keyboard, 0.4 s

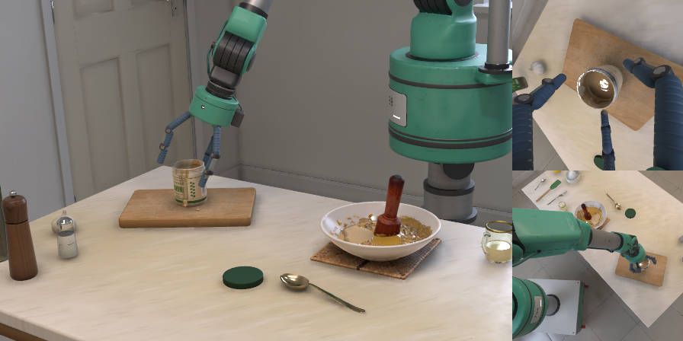R -185 629 1874, -41 91 -2, 42 20 88, 121. Camera 726, -1 32 95, 100 4 0

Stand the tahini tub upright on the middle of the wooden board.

> d31 r66 w1
